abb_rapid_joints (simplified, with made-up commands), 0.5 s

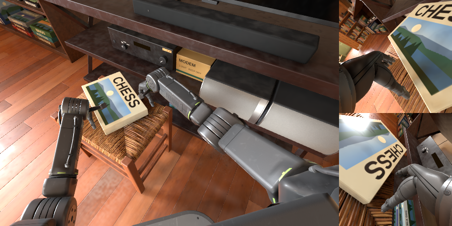R joints 50 2 -39 45 28 -50 3, 675 -44 317, 0 0 -100, 92 39 0, 81, tips 13 -10 103, 18 89 104, 3 90 105, -11 90 102, -24 88 86. L joints 27 5 -12 79 -9 -72 33, 616 205 318, 0 0 -100, -93 -36 0, 81, tips 13 10 103, 18 -89 104, 3 -90 105, -11 -90 102, -24 -88 86. Torso joints 394. Camera 126 -17 916, 59 -14 -80, -24 -97 0
T_ROB_R: MoveAbsJ [50.2,1.9,-39.2,44.8,28.4,-50.5,2.6], v10, fine, tool0;
T_ROB_R: g_MoveTo 80.6;
T_ROB_R: Set_thumb [12.5,-10.4,103.3];
T_ROB_R: Set_index [17.7,89.0,104.3];
T_ROB_R: Set_middle [3.3,89.6,105.3];
T_ROB_R: Set_ring [-10.5,89.9,102.2];
T_ROB_R: Set_little [-23.7,87.9,85.8];
T_ROB_L: MoveAbsJ [26.7,5.4,-12.2,78.8,-9.1,-72.1,32.8], v10, fine, tool0;
T_ROB_L: g_MoveTo 80.6;
T_ROB_L: Set_thumb [12.7,10.4,103.3];
T_ROB_L: Set_index [17.7,-89.1,104.2];
T_ROB_L: Set_middle [3.4,-89.6,105.2];
T_ROB_L: Set_ring [-10.5,-90.1,102.1];
T_ROB_L: Set_little [-23.6,-87.9,85.7];
Set_torso [393.8];

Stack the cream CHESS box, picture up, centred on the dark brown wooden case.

T_ROB_R: MoveAbsJ [49.5,-1.5,-40.4,41.3,25.6,-47.4,5.1], v60, fine, tool0;
T_ROB_L: MoveAbsJ [29.9,7.5,-21.5,72.8,-6.9,-69.5,41.7], v80, fine, tool0;
